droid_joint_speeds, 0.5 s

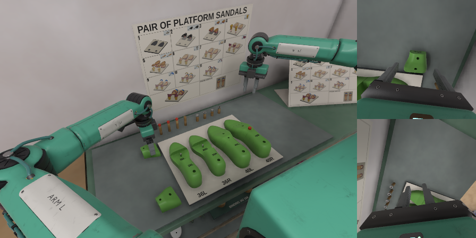R joints 96 52 -91 92 -87 93 -83, 633 -330 170, 0 0 -100, -84 -54 0, 31. L joints 91 37 -100 91 -90 81 -39, 637 189 62, 0 0 -100, 100 -6 0, 95. Torso joints 592. Base. Camera 84 257 614, 73 -28 -62, -42 -90 -8

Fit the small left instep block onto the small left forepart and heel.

[0.00, 0.00, 0.00, 0.00, 0.00, 0.00, 0.00, 0.71, -0.06, -0.02, -0.08, -0.03, -0.04, -0.11, 0.00, 0.13, -0.002, 0.000, 0.000, 0.000]
